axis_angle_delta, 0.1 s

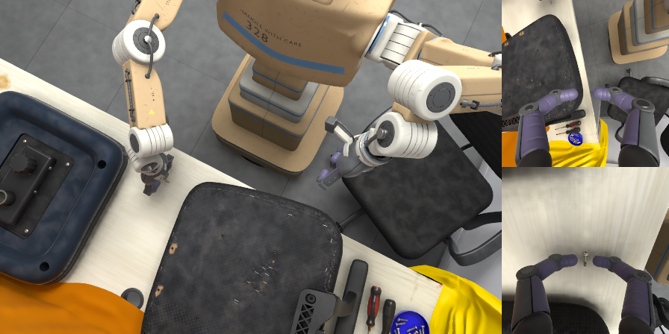R 548 -149 12, 11 0 -99, -99 3 -11, 21, tips 0 -19 130, 0 18 130. L 375 236 327, 17 -25 -95, -97 15 -21, 20, tips 0 19 130, 0 -18 131. Camera 566 159 1087, -15 -8 -98, -46 89 0

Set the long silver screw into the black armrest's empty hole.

right position: 0.1 -0.1 -1.0; rotation: -0.07 0.10 0.99 0.9; gripper: 1.0; thumb: 0.0 0.6 0.0; index: 0.0 -0.5 0.0
left position: 0.0 0.0 0.0; rotation: 1.00 0.00 -0.01 0.1; gripper: 2.1; thumb: 0.0 0.0 0.0; index: 0.0 0.0 0.0
